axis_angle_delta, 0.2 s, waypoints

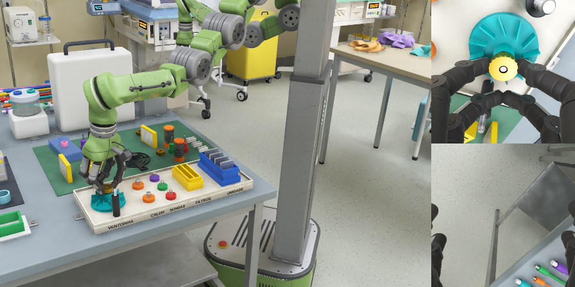R 443 -193 118, 0 0 -100, 1 100 0, 126, tips 18 -74 147, 18 74 147, -18 74 147, -18 -74 147. L 284 742 65, 13 -5 -99, 34 94 0, 20, tips 19 18 147, 18 -18 147, -18 -5 142, -18 6 142. Base. Camera -283 1585 650, 28 -86 -43, -95 -32 3

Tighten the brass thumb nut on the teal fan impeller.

right position: 0.0 0.0 0.0; rotation: 0.92 -0.38 -0.03 0.1
left position: -0.5 -0.6 0.1; rotation: 0.00 0.00 -1.00 28.0; gripper: 0.5; thumb: 0.0 -1.5 -0.6; index: 0.0 2.0 -0.8; middle: 0.0 0.6 -0.3; ring: 0.0 -0.7 -0.3
base: 0.0 0.0 0.0
